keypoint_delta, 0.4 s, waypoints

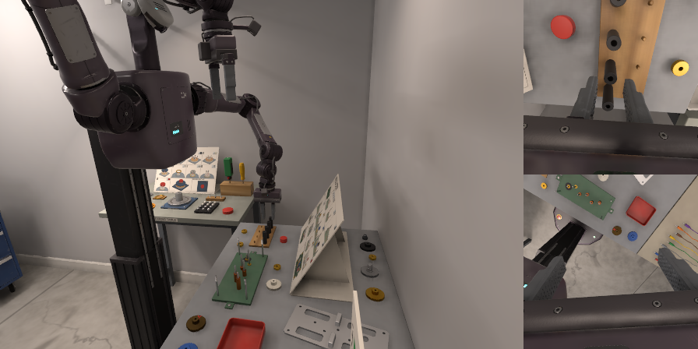R -92 16 698, 0 100 0, 40 1 -92, 110. L 1 535 1106, 0 100 0, -97 -1 22, 30. Base. Camera 622, -2 30 95, 100 5 0

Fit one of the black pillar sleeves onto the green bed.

R501500500 L500551499500500500500500500 B500500500
